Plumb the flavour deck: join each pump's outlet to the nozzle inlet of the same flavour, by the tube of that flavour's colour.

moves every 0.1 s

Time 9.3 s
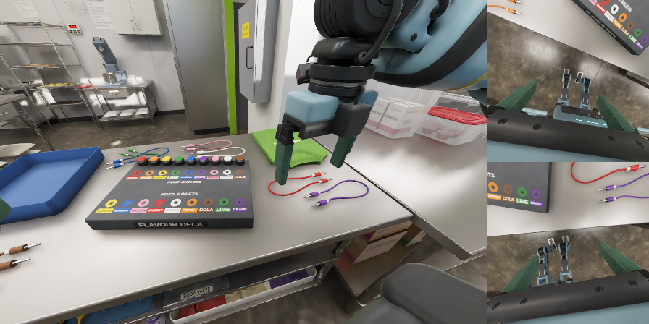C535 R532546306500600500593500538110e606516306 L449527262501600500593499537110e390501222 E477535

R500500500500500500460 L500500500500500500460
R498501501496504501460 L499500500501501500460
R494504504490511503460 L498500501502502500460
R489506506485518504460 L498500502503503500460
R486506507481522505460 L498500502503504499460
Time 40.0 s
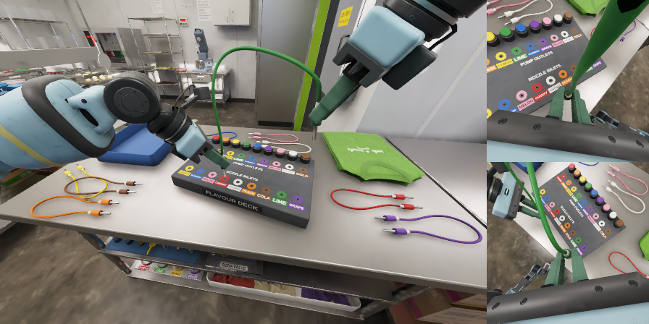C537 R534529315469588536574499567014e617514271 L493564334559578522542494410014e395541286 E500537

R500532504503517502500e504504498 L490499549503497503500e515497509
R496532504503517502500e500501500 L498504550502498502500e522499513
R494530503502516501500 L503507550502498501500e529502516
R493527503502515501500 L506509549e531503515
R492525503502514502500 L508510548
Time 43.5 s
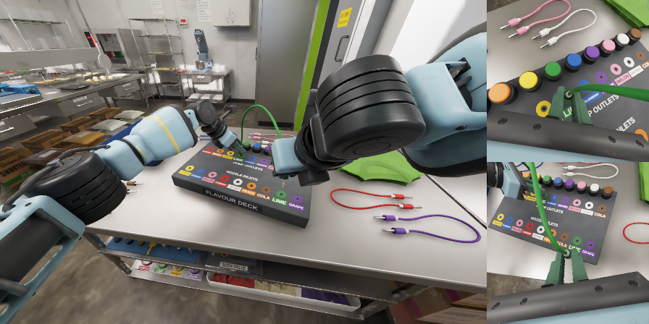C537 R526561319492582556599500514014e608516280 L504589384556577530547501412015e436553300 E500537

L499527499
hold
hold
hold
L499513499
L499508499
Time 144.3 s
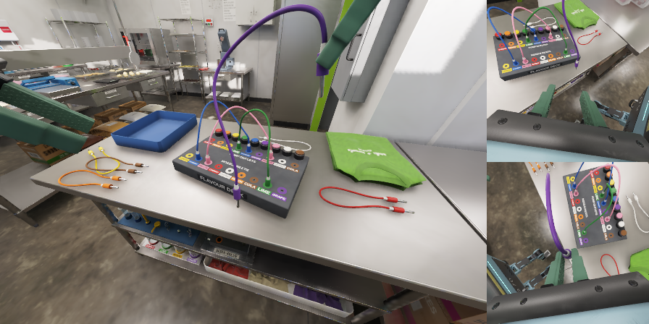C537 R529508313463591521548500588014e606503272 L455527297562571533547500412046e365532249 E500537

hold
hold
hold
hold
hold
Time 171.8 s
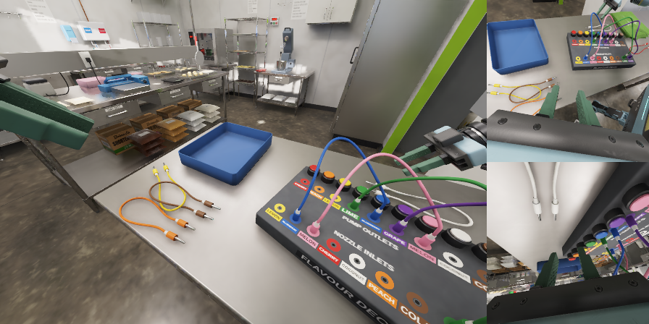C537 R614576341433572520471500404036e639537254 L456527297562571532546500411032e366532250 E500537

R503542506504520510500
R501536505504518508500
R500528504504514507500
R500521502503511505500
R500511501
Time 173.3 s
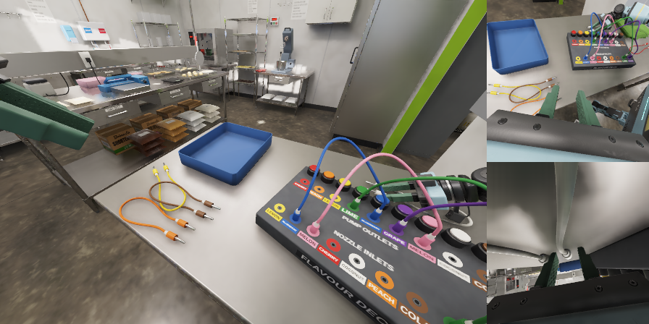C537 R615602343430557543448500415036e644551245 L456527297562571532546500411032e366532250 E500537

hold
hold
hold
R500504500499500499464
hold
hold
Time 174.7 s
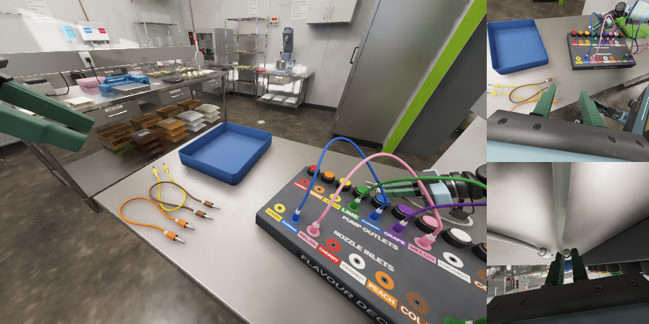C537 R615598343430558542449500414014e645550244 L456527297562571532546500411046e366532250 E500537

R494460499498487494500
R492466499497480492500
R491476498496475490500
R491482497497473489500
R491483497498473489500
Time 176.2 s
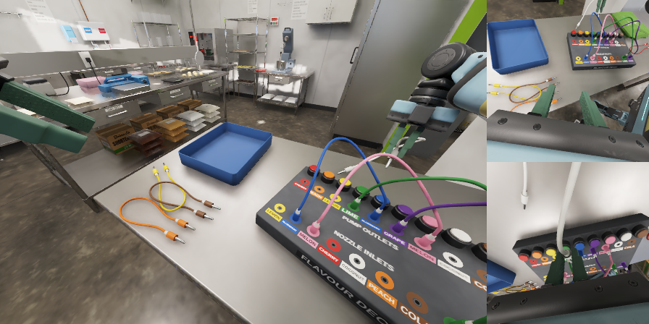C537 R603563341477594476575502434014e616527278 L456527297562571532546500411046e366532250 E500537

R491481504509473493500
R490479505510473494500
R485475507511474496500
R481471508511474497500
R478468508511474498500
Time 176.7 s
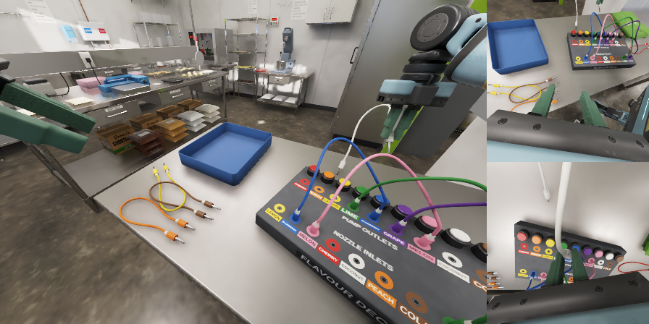C537 R596551344497599488598501478014e612518278 L456527297562571532546500411046e366532250 E500537

R475466509512473499500
R473465509512473501500e489482498
R473464509511474502500e488483497
R473464509511474503500e487485499
R472465509511474504500e487487500
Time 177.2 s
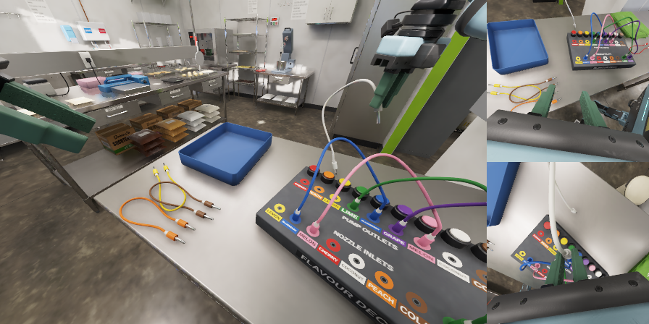C537 R583533348497600507597501524014e606509277 L456527297562571532546500411046e366532250 E500537

R470466506511474505500e489489500
R466466500511474505500e492490498
R462472487509477506500e501492494
R459480474506482506500e509495491
R459486466505486505500e514497489
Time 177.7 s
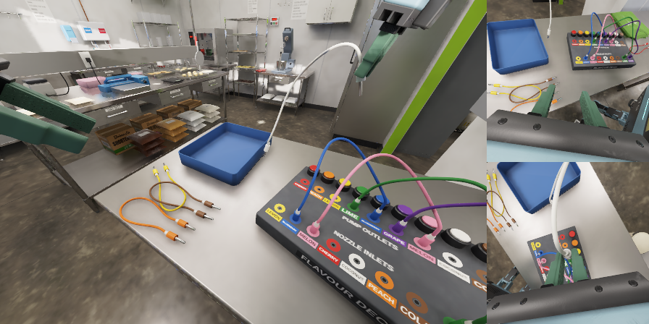C537 R562516344481596521574500567014e604504275 L456527297562571532546500411046e366532250 E500537

R461491463503488504500e512497490
R464493465502489504500e509498492
R466494467502491504500e506498494
R469494469502492504500e504497495
R472494472502492503500
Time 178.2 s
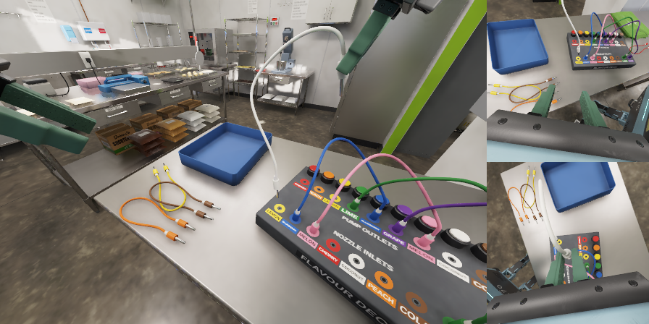C537 R543512326470593522560500580014e609503271 L456527297562571532546500411046e366533250 E500537

R476495476501493503500
R478496479501494503500
R481497482501495502500e497504505
R484497484501495502500
R488498488501496501500
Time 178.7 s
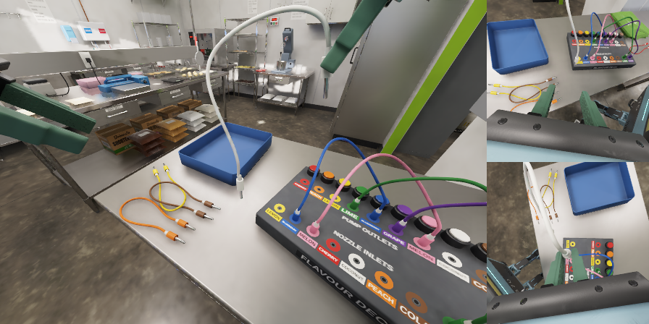C537 R532510315464591521550500587014e608503272 L456527297562571532546500411046e366532250 E500537

R491497491501497501500
R494498494
hold
hold
hold
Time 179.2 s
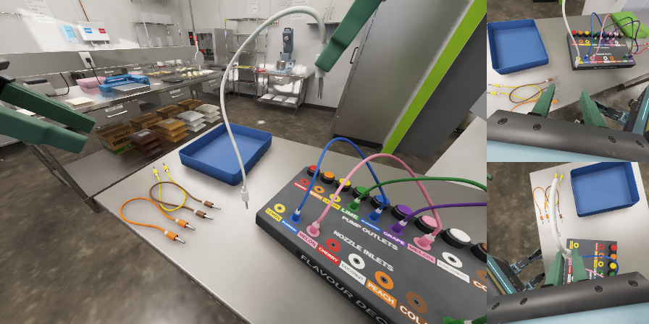C537 R529509312463591520548500588014e607503272 L456527297562571532546500411046e366532250 E500537

hold
hold
R501500500
hold
hold
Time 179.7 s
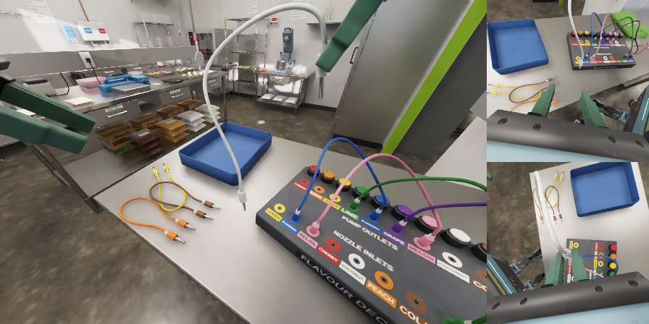C537 R529509312463591520548500588014e607503271 L456527297562571532546500411046e366532250 E500537

hold
B499500499
B493498493
B482494481
B468490468
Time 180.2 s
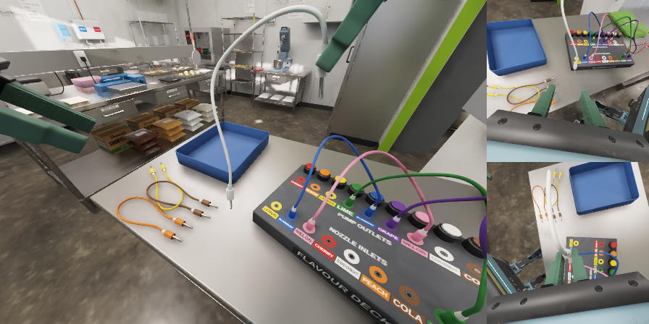C537 R529509312463591520548500588014e608502270 L456527297563571532546499411046e366532249 E500537

B456487457
B448485448
B443485442
B441484440
B442484441
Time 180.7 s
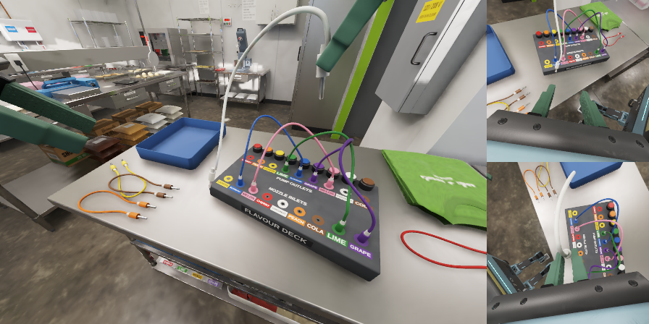C537 R529509312463591520548500588014e607503271 L456527297562571532546500411046e366532250 E500537

B446486446
B454488453
B465490463
B477493475
B489497488
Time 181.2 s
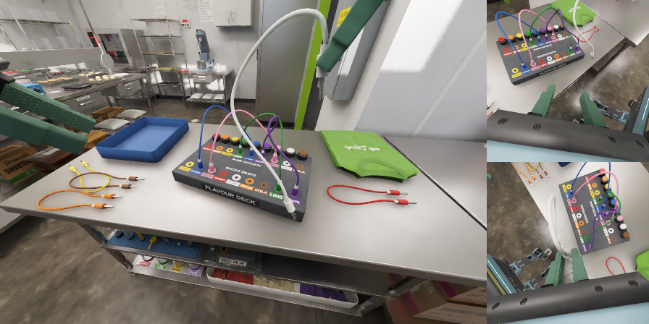C537 R529509312463590521548500588014e607503272 L456527297562571533546500411046e366533251 E500537

hold
hold
hold
hold
hold
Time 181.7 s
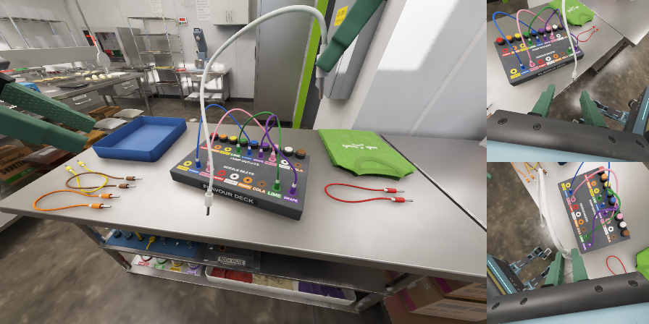C537 R529509312463591520548500588014e607503271 L456527297562571532546500411046e366532250 E500537

hold
hold
hold
hold
hold
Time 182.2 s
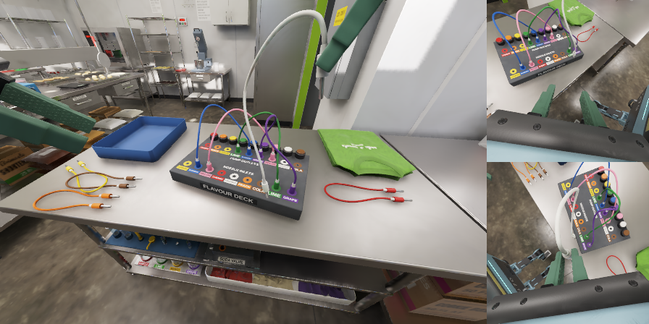C537 R529509312463591520548500588014e607503272 L456527297562571532546500411046e366532250 E500537

hold
hold
hold
hold
hold
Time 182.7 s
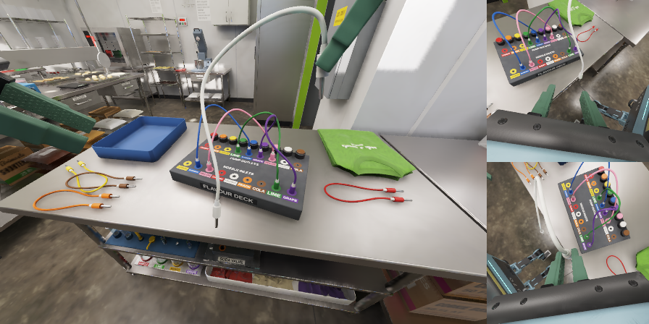C537 R529509312463591520548500588014e607503272 L456527297562571532546500411046e366532250 E500537

hold
hold
hold
hold
hold
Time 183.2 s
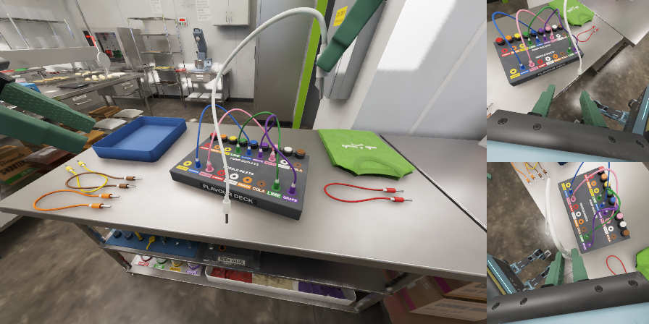C537 R529509312463591520548500588014e607503272 L456527297562571532546500411046e366532250 E500537

hold
hold
hold
hold
hold
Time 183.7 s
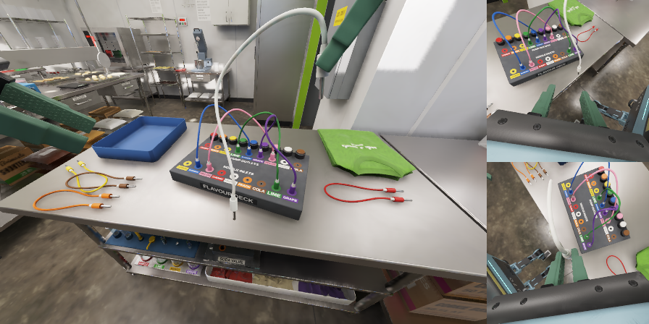C537 R529509312463591520548500588014e607503271 L456527297562571532546500411046e366532250 E500537

hold
hold
hold
hold
hold
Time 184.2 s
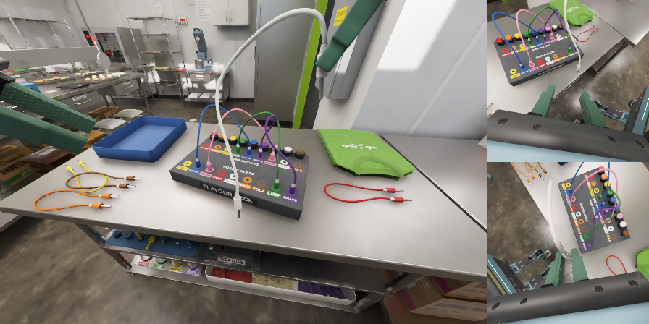C537 R529509312463591520548500588014e607503271 L456527297562571532546500411046e366532250 E500537

hold
hold
hold
hold
hold
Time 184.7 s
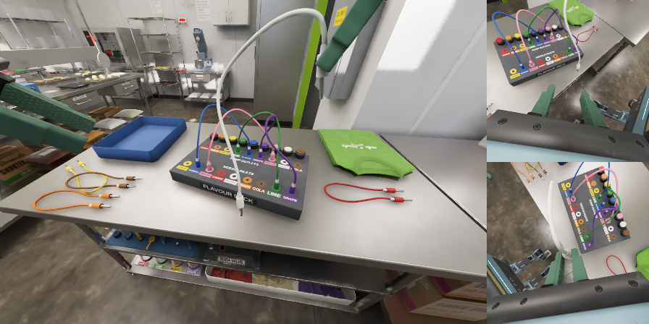C537 R529509312463591520548500588014e607503271 L456527297562571532546500411046e366532250 E500537

hold
hold
hold
hold
hold
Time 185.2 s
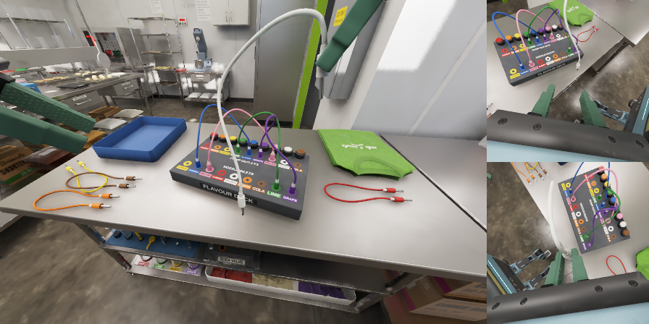C537 R529509312463591520548500588014e607503271 L456527297562571532546500411046e366532250 E500537

hold
hold
hold
hold
hold
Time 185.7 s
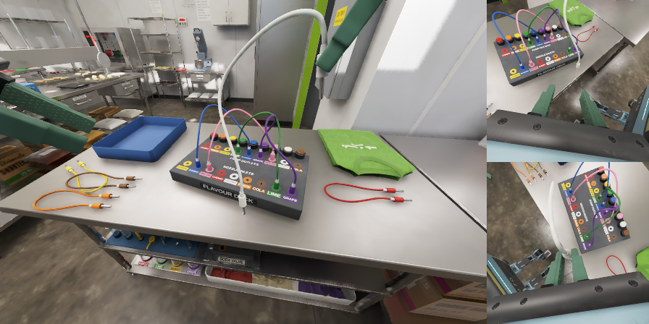C537 R529509312463591520548500588014e607503271 L456527297562571532546500411046e366532250 E500537

hold
hold
hold
hold
hold
L508510500498500500500
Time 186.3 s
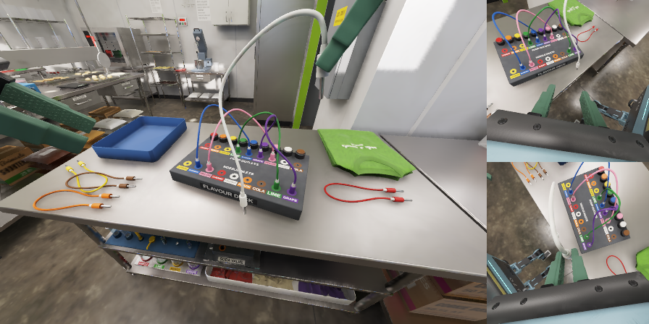C537 R529509312463591520548500588014e607503271 L456527297562571532546500411046e366532250 E500537

L516521501496500501500
L523529502495500501500
L526534502495499501500
L528537502494499501500
L529538502493499501500e511502520
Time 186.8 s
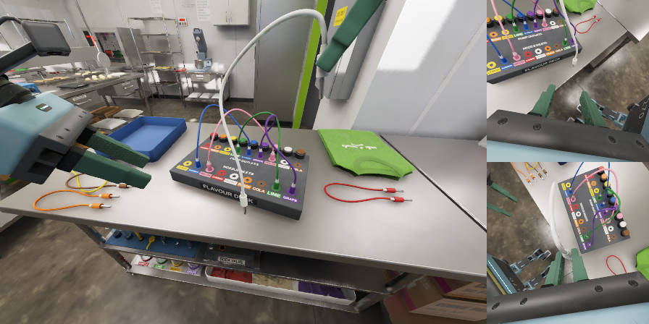C537 R529509312463591520548500588014e607503272 L470545298561576525547491412046e370534258 E500537

L530539502493500501500
L531538502494500501500
L530537503494499501500
L528534504494499501500
L526528505495500501500
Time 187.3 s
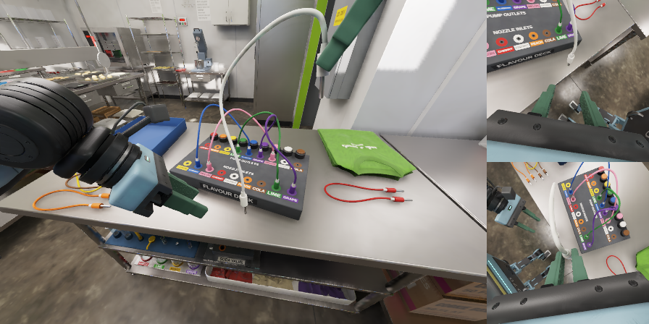C537 R529509312463591520548500588014e607503271 L486565299559579516548482414046e379537271 E500537

L523522507497500501500
L519517507498500501500
L514512506498499500500e512501511
L508506504
L502501502500500500500
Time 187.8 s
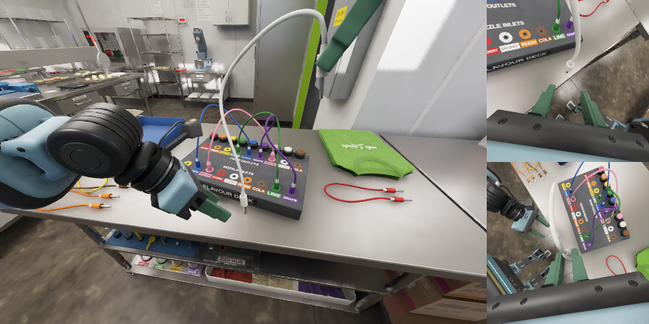C537 R529509312463591520548500588014e607503271 L493572302558580513549479415046e387539279 E500537

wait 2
L500500500
hold
L505502503
L514504510502500499500
L520505513503499499500
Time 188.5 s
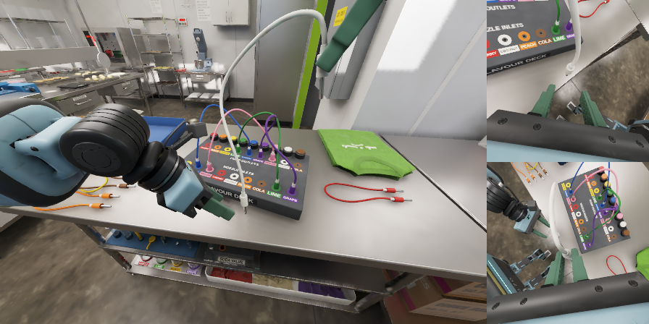C537 R529509312463591520548500588014e607503272 L496573304558580514548480415046e389540282 E500537

L520504513502499499500
L516502511502500499500
L513501509
L509500505
L504500502
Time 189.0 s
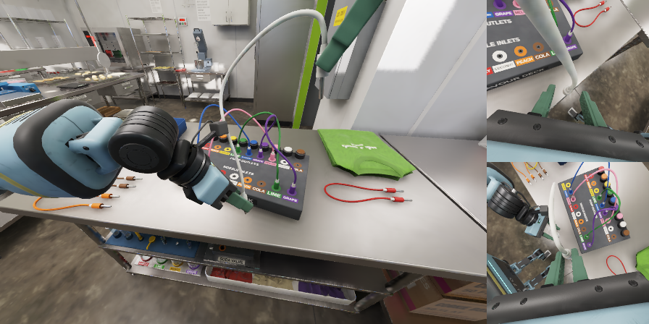C537 R529509312463591520548500588014e607503271 L504574309559579517549482415046e397541287 E500537

hold
hold
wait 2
L500500500500500500460
L500500500500500500460
L500500500500500500460
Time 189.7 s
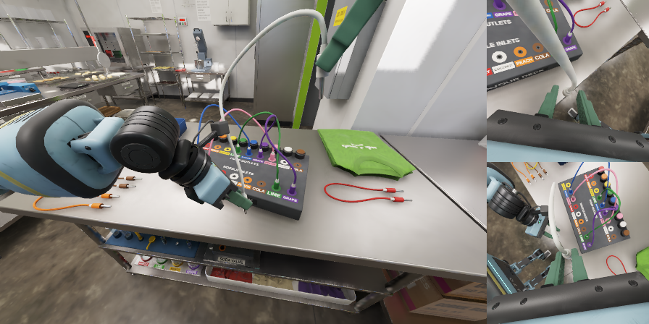C537 R529509312463591520548500588014e607503271 L505574310559579517549482415034e397541287 E500537

hold
hold
hold
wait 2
R500508506502507502500e504507503 L496498504500499501500
R501517513503515503500e508514505 L491496508501498501500
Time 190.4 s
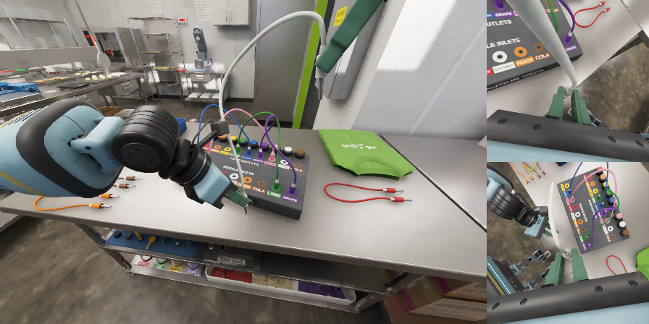C537 R529510313463590523551499586014e608504272 L504574310559579517549482415014e397540287 E500537

R502524519504521504500 L489494511502498502500
R502527523505524505500e511516503 L488494513502498502500
R504533527505523505500e510522507 L486493514502498502500
R507539531505521505500e509522507 L485492515502498503500
R510541534503515503500e509521505 L485491517502498503500
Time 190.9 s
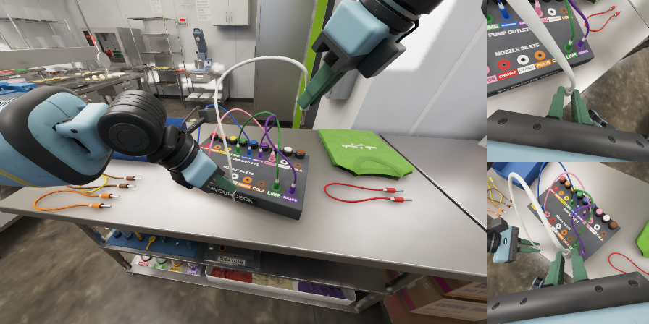C537 R531527326469584544581499558014e613514275 L497570317555581522553487416014e394538284 E500537

R513540534502508502500e508521505 L487490517502497503500e497491497
R515541534501504501500e508523505 L489491518502497503500e499491498
R515541534501502500500e505522506 L491490518503498503500
R515541534501502500500e505522505 L493492517502498503500
R514540534501502501500 L495492516502498502500
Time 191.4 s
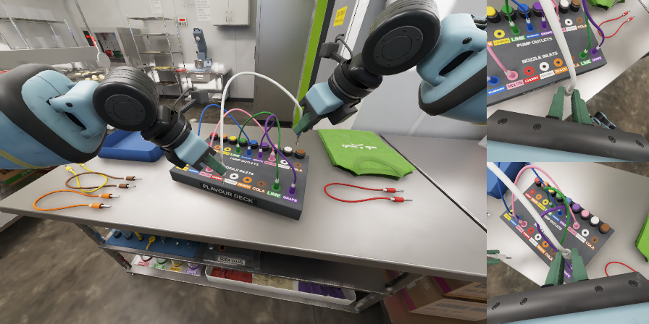C537 R539549345472583549586500550014e616526278 L491565327549583528557493418014e394534284 E500537

R513541534501503501500 L498492515502498502500
R512539533 L499492514502498502500
R507536531500502500500 L499493513502498502500
R502532528 L499494512
R497528524e489509510 L499495511501498501500
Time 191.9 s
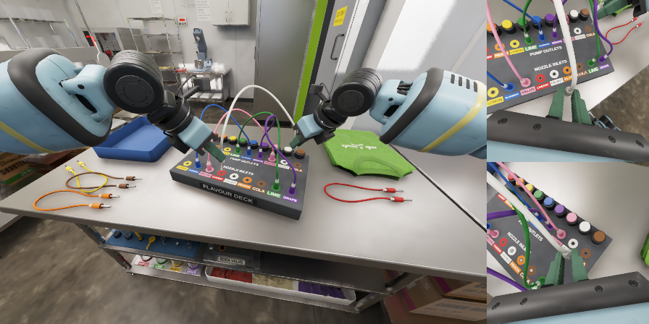C537 R543568361473583550588501547014e614537283 L491561334546583531560498420014e397532285 E500537

R495523520e488508509 L500495509
R494517516e489508508 L500495507501499501500
R495513512 L500496506
R497508507 L500498504
L500499501501500500500
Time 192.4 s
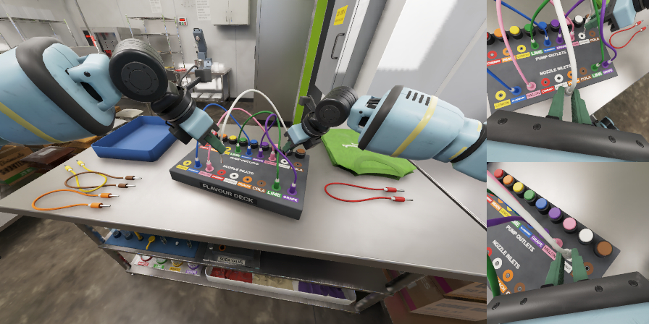C537 R541577371473582550588500547014e609540286 L490558338544584533561499421014e399531286 E500537

L500500500
hold
hold
R500503500
R501505500
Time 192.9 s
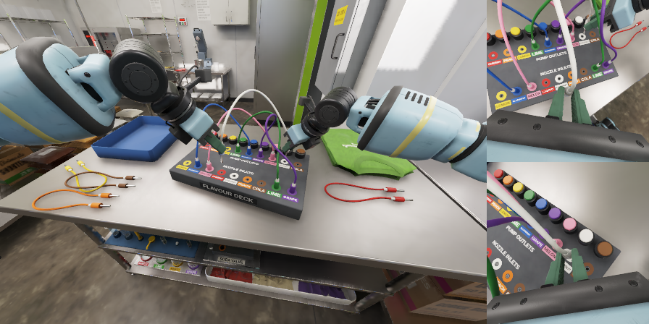C537 R541578371473582550588500547014e609540286 L490558338544583534561500421014e399531286 E500537

R501506500
R500506500
R500507500
R500508500
R500508500
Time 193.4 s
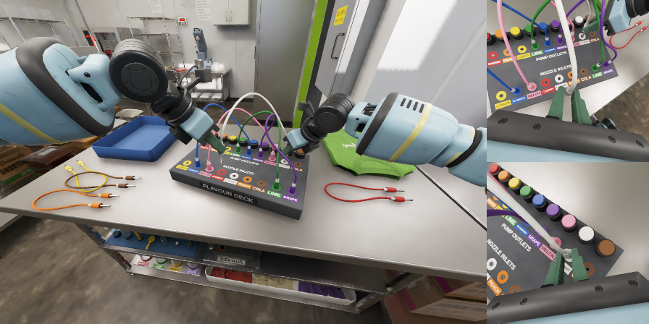C537 R541581371473582550588500547014e609542287 L491558338544583534561500421014e399531286 E500537

R500508500
hold
R500506499
hold
hold
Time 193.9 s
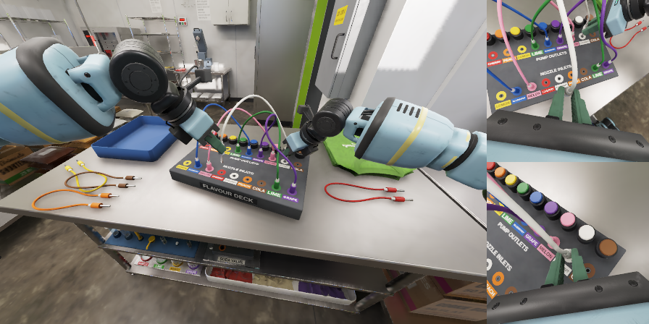C537 R541584371473582550588500547014e609543286 L490559338544583534561500421014e399531286 E500537

R500506499
R500513499500500500500
R500518499
R500523499
R500524499
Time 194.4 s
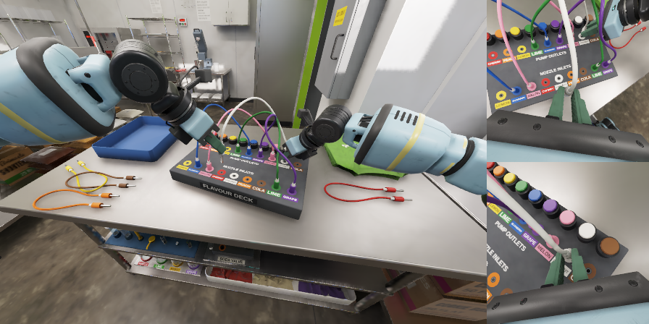C537 R541586372473580553589500547014e610545287 L491558338544583534561500421014e399531287 E500537

R500529499e497507502
R500532499
R500535499
R500535499
hold
